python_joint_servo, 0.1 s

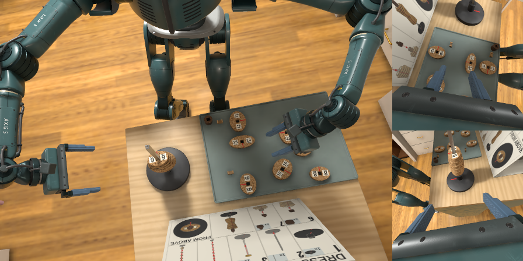R joints 87 37 -86 50 -48 93 -93, 563 -209 185, -21 67 -71, 96 30 0, 110. L joints 78 73 -82 96 -62 67 -62, 467 303 141, 13 -57 -81, -98 -22 0, 52. Torso joints 370. Base. Camera 694 152 900, -33 -10 -94, -4 100 -9
right.servo_j([1.521, 0.638, -1.505, 0.869, -0.844, 1.625, -1.617])
right.gripper.move(0.110)
left.servo_j([1.366, 1.281, -1.432, 1.683, -1.091, 1.176, -1.075])
left.gripper.move(0.052)
torso.move(0.370)
base.move(0.000, 0.000, 0.000)

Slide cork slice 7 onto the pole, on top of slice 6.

right.servo_j([1.521, 0.637, -1.506, 0.867, -0.844, 1.626, -1.617])
left.servo_j([1.306, 1.332, -1.430, 1.574, -1.059, 1.223, -1.251])
